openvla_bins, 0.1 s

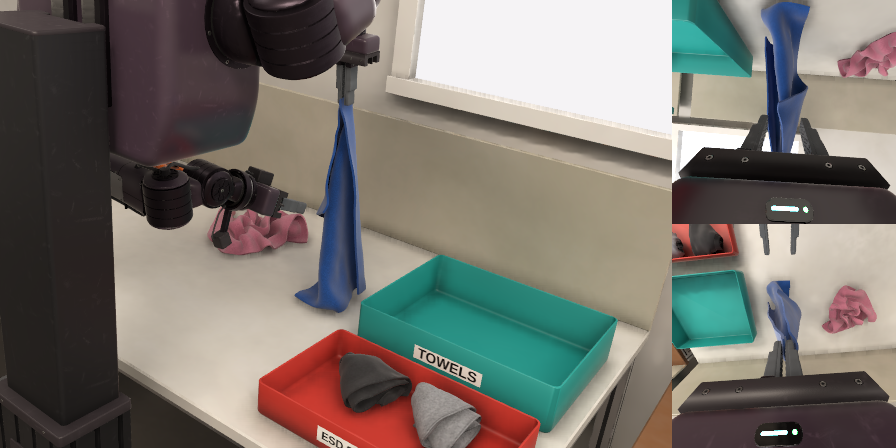R 19 -237 1365, -3 89 46, -79 -30 53, 4. L -87 -39 1329, 57 12 81, -75 -31 58, 46. Base. Camera 1551, 8 -92 -39

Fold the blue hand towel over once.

128 127 130 128 128 127 4 134 130 127 130 117 123 106 128 128 128
